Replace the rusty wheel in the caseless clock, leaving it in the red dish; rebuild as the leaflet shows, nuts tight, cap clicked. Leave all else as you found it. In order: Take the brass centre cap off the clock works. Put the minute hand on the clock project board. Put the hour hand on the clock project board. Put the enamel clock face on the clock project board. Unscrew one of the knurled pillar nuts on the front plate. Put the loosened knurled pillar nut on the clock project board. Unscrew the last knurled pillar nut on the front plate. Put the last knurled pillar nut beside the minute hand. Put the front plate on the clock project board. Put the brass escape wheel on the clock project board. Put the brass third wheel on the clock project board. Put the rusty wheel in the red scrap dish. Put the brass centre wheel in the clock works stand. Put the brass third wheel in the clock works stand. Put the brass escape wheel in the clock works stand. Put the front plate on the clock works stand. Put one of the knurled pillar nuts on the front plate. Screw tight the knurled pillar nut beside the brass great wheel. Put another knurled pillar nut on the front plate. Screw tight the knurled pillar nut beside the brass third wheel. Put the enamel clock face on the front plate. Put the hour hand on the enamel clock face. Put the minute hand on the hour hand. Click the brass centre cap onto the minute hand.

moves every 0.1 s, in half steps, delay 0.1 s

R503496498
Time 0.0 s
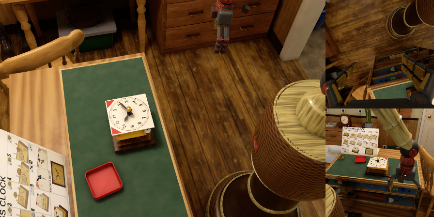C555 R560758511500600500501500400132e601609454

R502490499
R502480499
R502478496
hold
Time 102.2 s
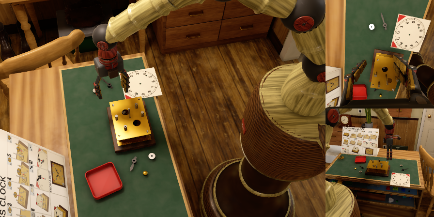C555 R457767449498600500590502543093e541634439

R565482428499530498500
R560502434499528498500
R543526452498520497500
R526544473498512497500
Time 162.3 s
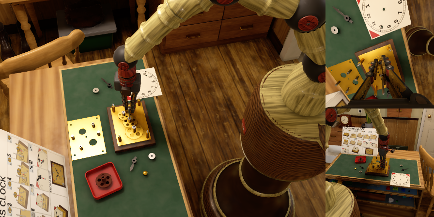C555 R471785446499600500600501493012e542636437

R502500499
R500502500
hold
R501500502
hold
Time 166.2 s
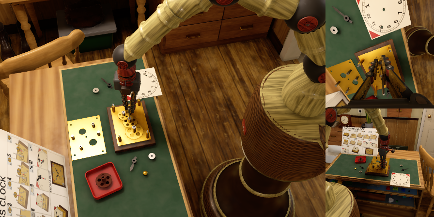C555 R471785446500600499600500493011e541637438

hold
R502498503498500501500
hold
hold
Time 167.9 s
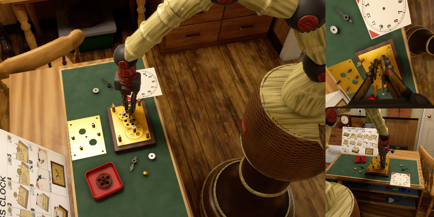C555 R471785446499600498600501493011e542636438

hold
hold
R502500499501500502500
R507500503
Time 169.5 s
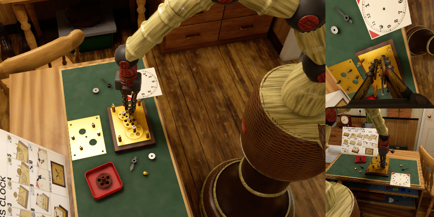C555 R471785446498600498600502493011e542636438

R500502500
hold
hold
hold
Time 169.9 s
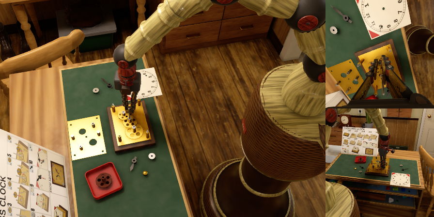C555 R471785446499600498600501492011e542637438

R502500499
hold
R503500498
R504500495
R506500494
hold
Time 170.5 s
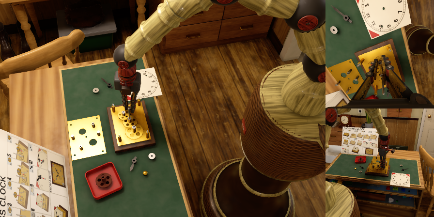C555 R471785446499600498600501492011e542636438

R507500493
R506500491
R507500488
R505500489
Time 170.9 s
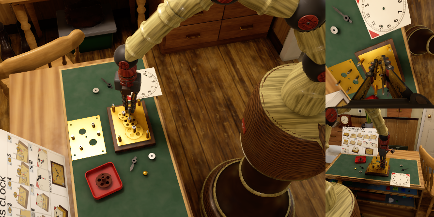C555 R471785446498600499600502492011e542636438

R504500492
R504498495
R503496501
R502494503
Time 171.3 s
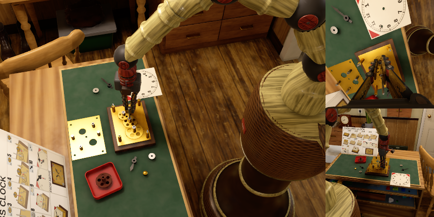C555 R471785446498600499600501492011e542636438

R502496503
R501500502
R501502502
R501502502
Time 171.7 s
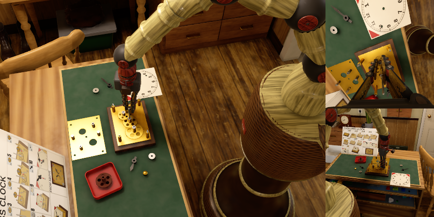C555 R471785446499600498600501492011e542636438

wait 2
R503502501
hold
R503500501
hold
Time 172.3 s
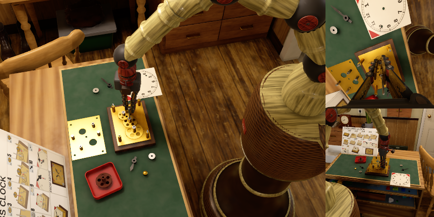C555 R471785446499600498600501492011e542636438

R500500500
R499500498
R499500498
R497500499
R496500498
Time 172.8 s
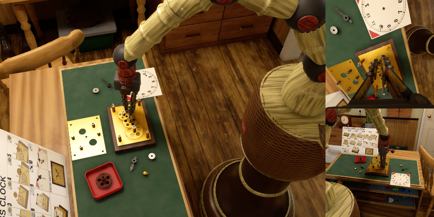C555 R471785446499600498600501492011e542637438

R493500497
R492498498
hold
R493498500
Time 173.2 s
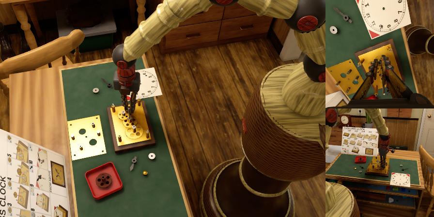C555 R471785446500600498600500492011e541637438

R496498501
R498498501
R501496502
R504492502
R506490501
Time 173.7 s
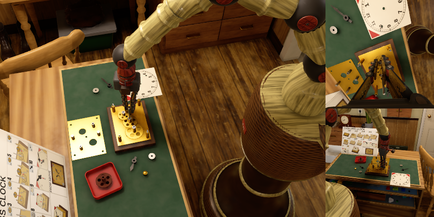C555 R471785446499600498600500492011e541637438

R506492501
R507498500
R506502501
R504502499
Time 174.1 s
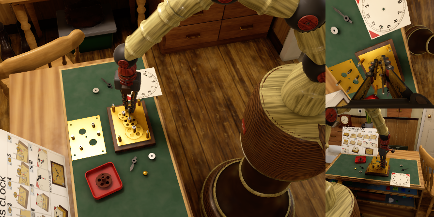C555 R471785446499600498600501492011e542636438

R503504501
hold
hold
hold
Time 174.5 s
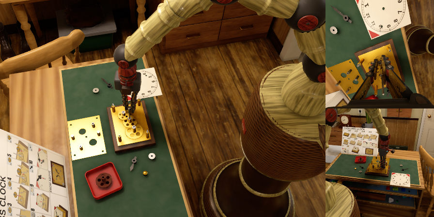C555 R471785446499600498600501492011e542636438

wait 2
R501502502
R502502503
R501502504
R499502506
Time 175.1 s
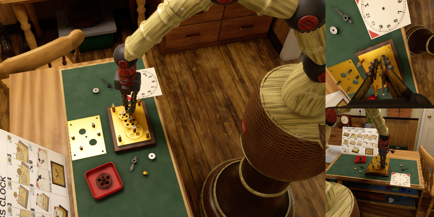C555 R471785446499600498600501492011e542637439

R500500507
hold
R499500510
R498500511
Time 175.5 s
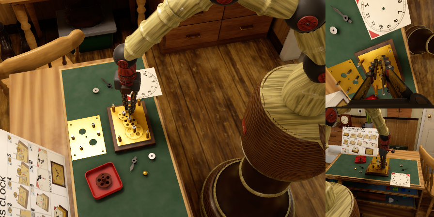C555 R471785446499600498600501492011e542637439

R499500510
R500500507
R501498504
R503498501
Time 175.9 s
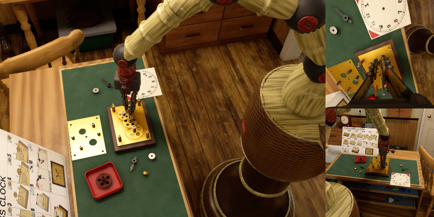C555 R471785446499600497600500492011e541637439

R503498498
R503500498
R503500498
R503500498
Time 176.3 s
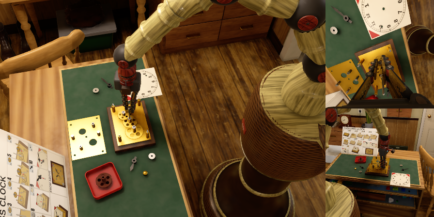C555 R471785446499600498600501492011e542636438

hold
R503500498
hold
R504500502
hold
R505502504
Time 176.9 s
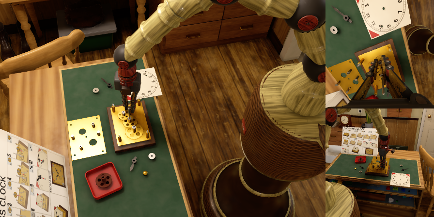C555 R471785446499600498600501492011e542636438

R508502504
R507500507
hold
hold
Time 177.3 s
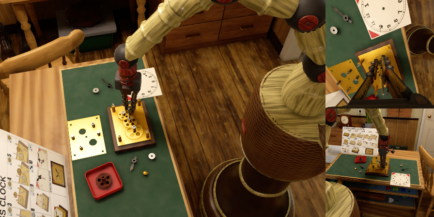C555 R471785446498600498600502492011e542636439

R503496501500500500500
hold
hold
hold
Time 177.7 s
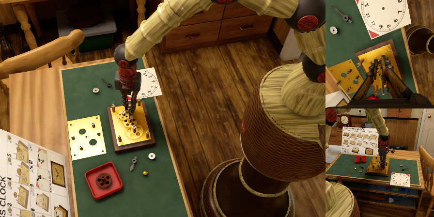C555 R471785446498600498600501492011e542636439

R503496501
hold
hold
hold
R503496501500500500513
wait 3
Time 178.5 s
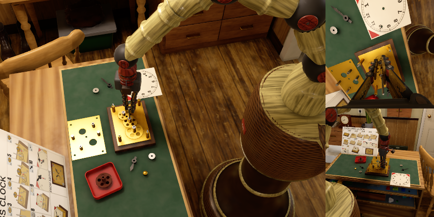C555 R471785446498600498600501492011e542636438

hold
hold
hold
hold
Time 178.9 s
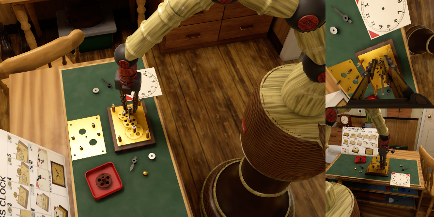C555 R471785446499600498600501492025e542636438

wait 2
R505476504502500499500
R506454506
R505430504502500499500
R503420501502500499500
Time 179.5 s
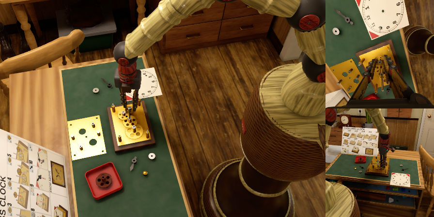C555 R471781446499600498600501492025e544633438

R491422494502498499500
R480438487503496498540
R452462472501492497540
R429484458499490498540
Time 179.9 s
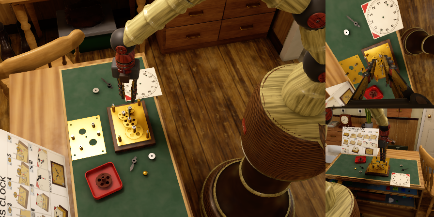C555 R470766445499600500600501493025e549626436

R415506451500488500540
R416520450500486500540
R423536453500486500540
R428546456499486503540
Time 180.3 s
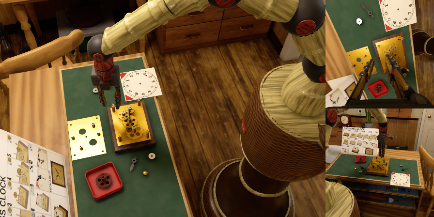C555 R453767435501600500600499502041e539635431

R435560459499486503540
R438566464499486503540
R441570465499488503540
R446570469498488504540
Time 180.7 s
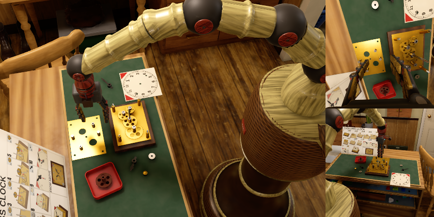C555 R438779426502600500599498512076e527653427

R465560480498492504540
R486546493499496503533
R497522499
hold
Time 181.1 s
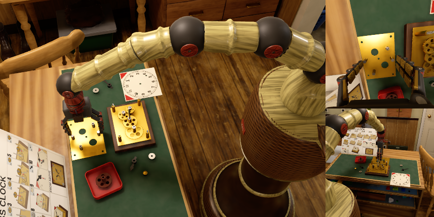C555 R429793421502600500598498518111e521669424

R504496502499500503500
hold
hold
hold
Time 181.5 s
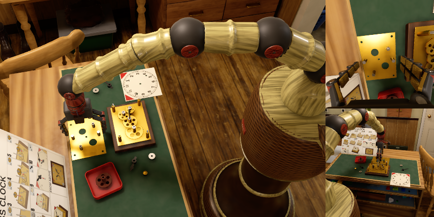C555 R429794421500600500598500519127e521670424

hold
hold
hold
R504496502
hold
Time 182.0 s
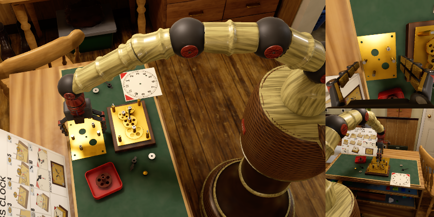C555 R429794421500600500598500519127e521670424

hold
R502516503
R501534502499498503460
R503536501498498501460
R501518502498500501460
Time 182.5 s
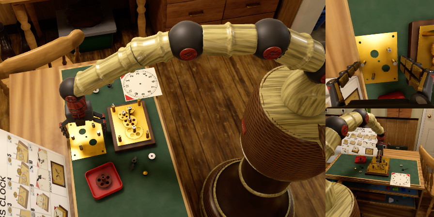C555 R429799421500600500598500519127e520673424

hold
R504498502
R503494501501500502460
R503496501501500502460
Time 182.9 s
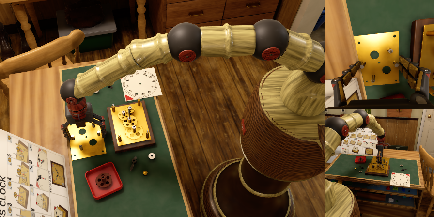C555 R429801421500600499598501519115e520675424

R506500501500500500460
R506500501499500498490
R507500503500500500490
R507500503500500500490
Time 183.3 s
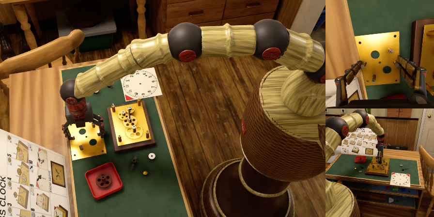C555 R429801421499600500598501519111e520674424

hold
hold
R506500501500498500490
R504500502500498500490
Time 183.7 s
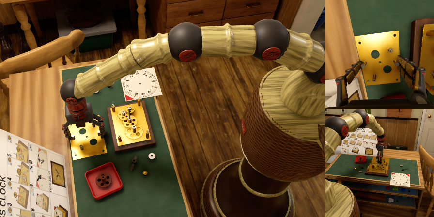C555 R429800421499600500598501518110e520674424

R504500502500498500490
hold
R504498502
R504480502
R504456502
R507424503
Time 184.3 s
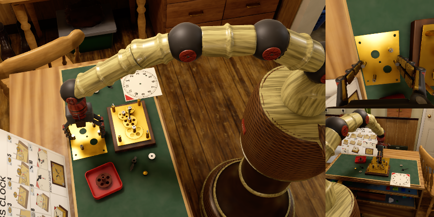C555 R429800421500600500598500519109e520674424

R515398504498500501500
R530392509
R539396512
R549404516
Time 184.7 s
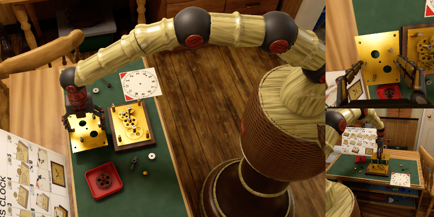C555 R432783422499600499598502519109e525658425

R555410519
R570428523
R584452526
R594472529
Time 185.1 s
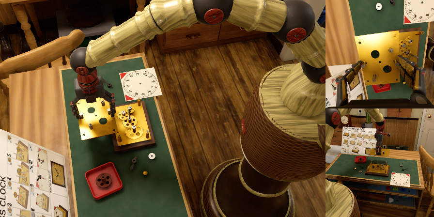C555 R443766425498600499598502519109e536639427

R599484530501502497500
R599490530
R591492529
R561498520
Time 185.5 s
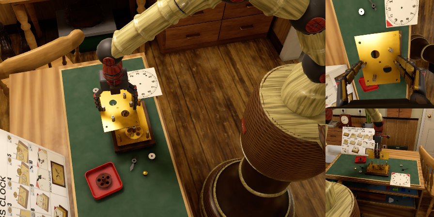C555 R464763431498600500598502519109e548626429

R530506509
R508510502
R500506500
R503500501
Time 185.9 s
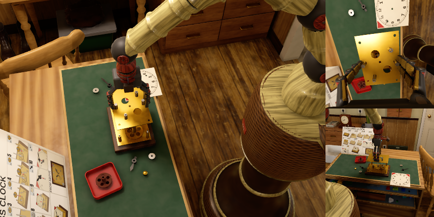C555 R472765434500600500598501519109e551624431

hold
hold
hold
hold
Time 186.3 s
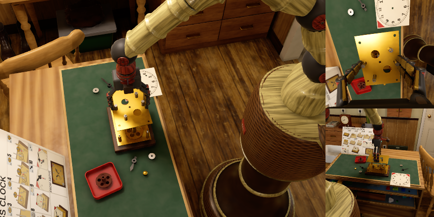C555 R472766434499600500598501519109e551624431

hold
hold
R501492502
R501492502498502501500
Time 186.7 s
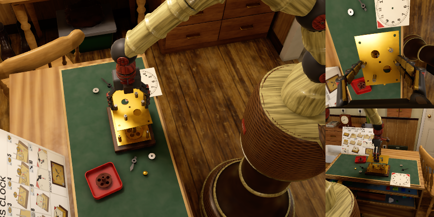C555 R472766434500600500598500519109e551624431

R501492502500504500500
R501494502500504500500
R502496499
R503500501
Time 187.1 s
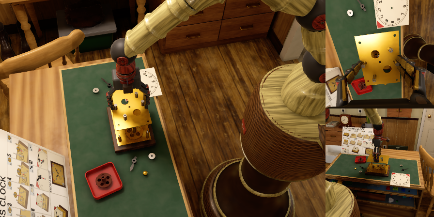C555 R472766434500600500599500516109e550624431

R503504501
R501504502
R501494502
hold
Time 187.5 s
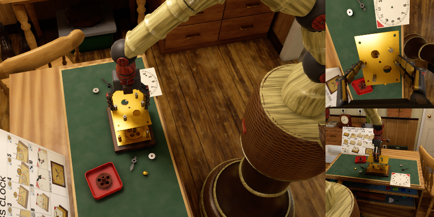C555 R472767433499600499599501516109e550625431

hold
hold
hold
hold
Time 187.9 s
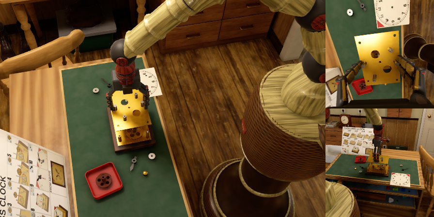C555 R471767433499600499599501516109e550625431

hold
R504496502
R504500502
R504506502
R504510502
R501494502
R503494501
